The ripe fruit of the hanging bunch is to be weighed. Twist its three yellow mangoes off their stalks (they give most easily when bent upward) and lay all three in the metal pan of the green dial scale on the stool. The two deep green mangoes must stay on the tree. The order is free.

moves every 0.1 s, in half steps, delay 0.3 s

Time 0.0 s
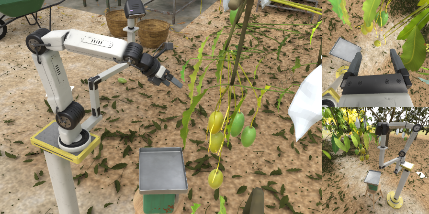C536 R515648488572567515552461424068

hold
R506510502502498499500
R513526504507496496500
R522548509513492491500
R532566512518488489500
R537578516522484488500
R539584516527484487500
R539586516529482488500
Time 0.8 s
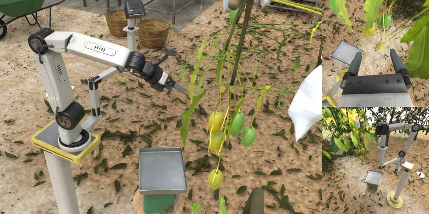C536 R520657490575562525554465424068

R541586517528480490500
R541584517530480492500
R539584516529480494500
R535578515528480498500
R531570514525482499500
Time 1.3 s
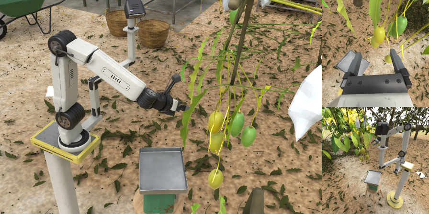C536 R530680494573545551565480426068

R526558512521484500500
R519542508515488500500
R510524503510494501500
R504510501
hold
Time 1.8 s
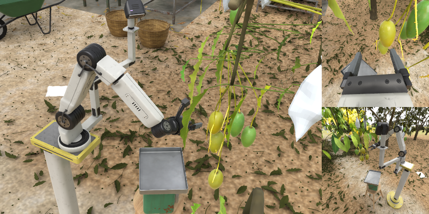C536 R538697497564532570575494434068

hold
hold
R523504507
R548510515
R566516522
R574518525
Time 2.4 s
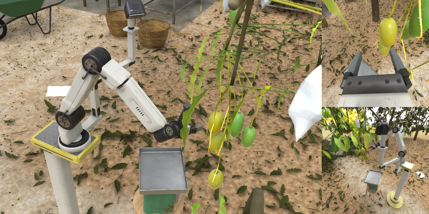C536 R540698498563531571576495435068

R570516524
R562514523
R547514523
R533512523
R523510522
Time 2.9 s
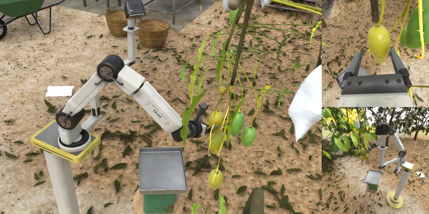C536 R558702504563531571576495435068

R519508520
R514508517
R511506512
R506502506
R503500503
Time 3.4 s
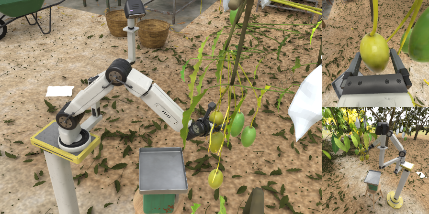C536 R564705510563531571576496435068

hold
R500500500500500500494
hold
R500500500500500500494
hold
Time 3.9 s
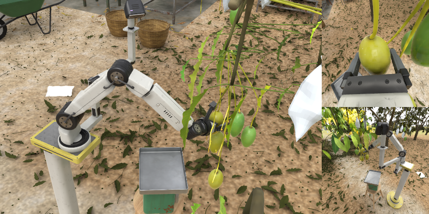C536 R565705511563531571576495435063

hold
R498500499500500500494
hold
R498502499500500500504
hold
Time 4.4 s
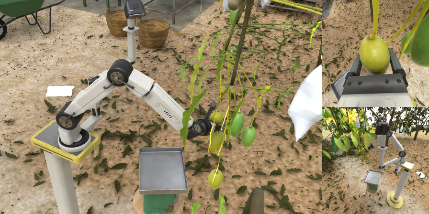C536 R565705511563531571576495435058

hold
R494502500502500507504
R489502501502502515500
R482500503506504523500
R478500504508504523500
R474500504508506523500
R477494506504504522500
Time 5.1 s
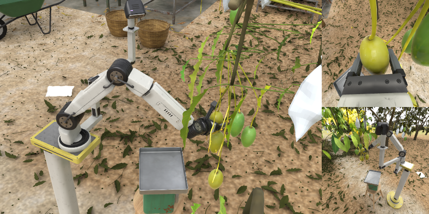C536 R564705511561536571575503434058

R487496500506504523500
R490500499505504525500
R487500496506506523500
R485500495504504520500
R490500497
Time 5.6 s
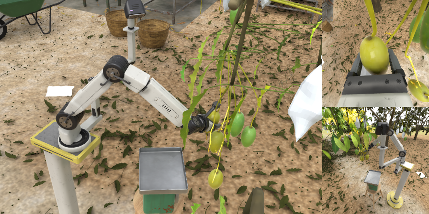C536 R560706511556545570570521431057

R496500499501500504500
R500498500
R500498500
hold
R490500499
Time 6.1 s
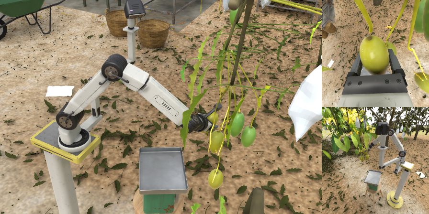C536 R558706511552549570566529431057

R471502493
R455506490
R446510492501502502500
R449524503504506507500
R458548521506510514500
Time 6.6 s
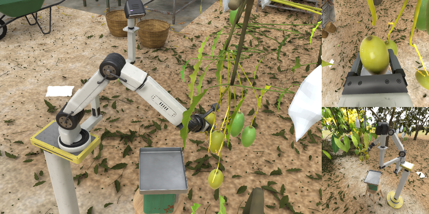C536 R553706510553549570566528431057

R465570539510514522500
R470586551513518527500
R472594558514520529500
R472596558516520530500
R470594558516522528500
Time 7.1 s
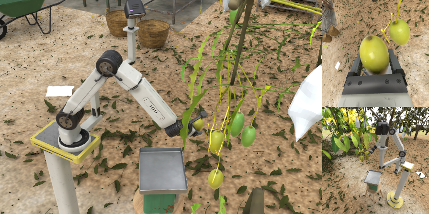C536 R542721516552552568553543427057

R472594558515522527500
R472594558514522529500
R470594556514522529500
R470592558515524527500
R472592558515524527500
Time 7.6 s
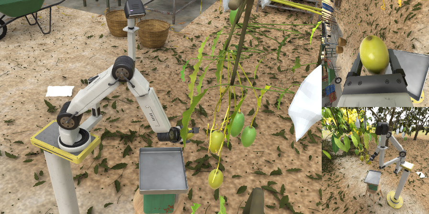C536 R534746532551556565524563426057

R472594558515524527500
R472594556515524527500
R472592556513524527500
R472590556513524527500
R476584549512522522500
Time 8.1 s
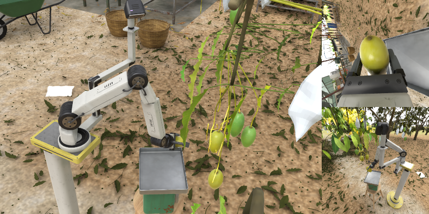C536 R527772547550561562490575434057

R483574536511516518500
R490564524509512513500
R500560515506510508500
R503552509505506506500
R503542505503504505500
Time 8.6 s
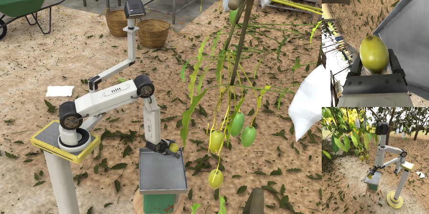C536 R521793559548564559465577446057

R501532502
R500524500502502501500
R500514500
R500506500500500500500
R500502500
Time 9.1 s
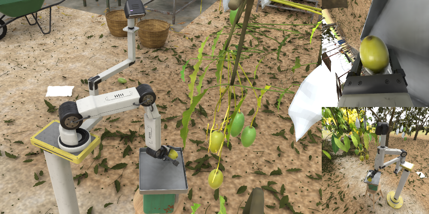C536 R522804560549564559461577450057

hold
hold
R500500500
hold
hold
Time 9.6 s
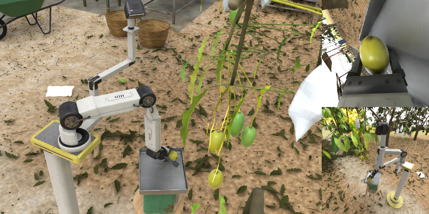C536 R522805560549564559460577449057

R500500500
R500500500500500500511
hold
hold
hold
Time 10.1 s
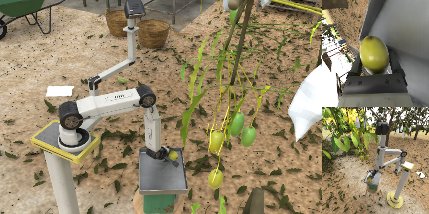C536 R522804561549564560461577450067

hold
hold
hold
R491496489
R484486483
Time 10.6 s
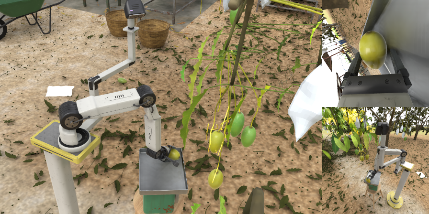C536 R522804561549564560461577450067

R480474475
R480462471
R482454455497496495500
R491452441496490486500
R506456425494484479500
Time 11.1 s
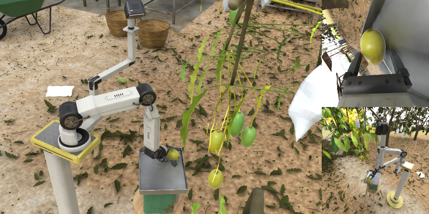C536 R519799556549564559460577449068

R521462417492480472500
R529468413489480467500
R529470413489480467500
R529468413489480467500
R529468413487482467500
